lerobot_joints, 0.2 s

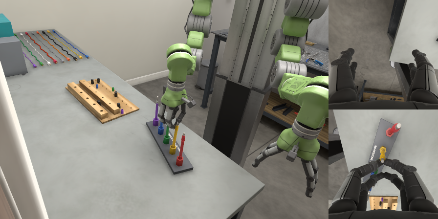R joints -25 2 33 82 111 158 141, 463 -22 149, 0 0 -100, 100 -8 0, 0, tips 17 -7 145, 18 7 145, -18 7 144, -18 -4 144. L joints 26 -16 70 56 123 144 -173, 452 375 178, 0 0 -100, 0 -100 0, 126, tips 18 74 147, 18 -74 147, -18 -74 147, -18 74 147. Torso joints 847. Base. Camera 1054 394 670, -67 -51 -54, -65 76 8
{"right_j1.pos": -25.0, "right_j2.pos": 1.5, "right_j3.pos": 33.1, "right_j4.pos": 81.7, "right_j5.pos": 111.2, "right_j6.pos": 157.7, "right_j7.pos": 141.2, "right_grip.pos": 0, "right_thumb_x.pos": 17.4, "right_thumb_y.pos": -7.0, "right_thumb_z.pos": 145.0, "right_index_x.pos": 18.4, "right_index_y.pos": 7.1, "right_index_z.pos": 144.7, "right_middle_x.pos": -18.4, "right_middle_y.pos": 7.0, "right_middle_z.pos": 144.3, "right_ring_x.pos": -18.4, "right_ring_y.pos": -4.5, "right_ring_z.pos": 144.0, "left_j1.pos": 25.7, "left_j2.pos": -15.8, "left_j3.pos": 70.5, "left_j4.pos": 56.4, "left_j5.pos": 122.6, "left_j6.pos": 144.4, "left_j7.pos": -173.1, "left_grip.pos": 100, "left_thumb_x.pos": 18.4, "left_thumb_y.pos": 74.0, "left_thumb_z.pos": 146.6, "left_index_x.pos": 18.4, "left_index_y.pos": -74.1, "left_index_z.pos": 146.5, "left_middle_x.pos": -18.4, "left_middle_y.pos": -74.1, "left_middle_z.pos": 146.5, "left_ring_x.pos": -18.4, "left_ring_y.pos": 74.1, "left_ring_z.pos": 146.5, "t1.pos": 847.5, "forward.pos": 0.0, "left.pos": 0.0, "turn_left.pos": 0.0}

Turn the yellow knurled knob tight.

{"right_j1.pos": -25.4, "right_j2.pos": 2.1, "right_j3.pos": 31.9, "right_j4.pos": 82.7, "right_j5.pos": 110.2, "right_j6.pos": 158.9, "right_j7.pos": 146.5, "right_grip.pos": 5, "right_thumb_x.pos": 17.6, "right_thumb_y.pos": -10.7, "right_thumb_z.pos": 145.7, "right_index_x.pos": 18.4, "right_index_y.pos": 12.1, "right_index_z.pos": 145.7, "right_middle_x.pos": -18.4, "right_middle_y.pos": 7.7, "right_middle_z.pos": 144.1, "right_ring_x.pos": -18.4, "right_ring_y.pos": -5.2, "right_ring_z.pos": 143.7, "left_j1.pos": 25.8, "left_j2.pos": -15.6, "left_j3.pos": 70.3, "left_j4.pos": 56.3, "left_j5.pos": 122.7, "left_j6.pos": 144.4, "left_j7.pos": -173.0, "left_grip.pos": 100, "left_thumb_x.pos": 18.4, "left_thumb_y.pos": 74.0, "left_thumb_z.pos": 146.6, "left_index_x.pos": 18.4, "left_index_y.pos": -74.1, "left_index_z.pos": 146.5, "left_middle_x.pos": -18.4, "left_middle_y.pos": -74.1, "left_middle_z.pos": 146.5, "left_ring_x.pos": -18.4, "left_ring_y.pos": 74.1, "left_ring_z.pos": 146.5, "t1.pos": 847.5, "forward.pos": -0.3, "left.pos": 0.0, "turn_left.pos": 0.0}
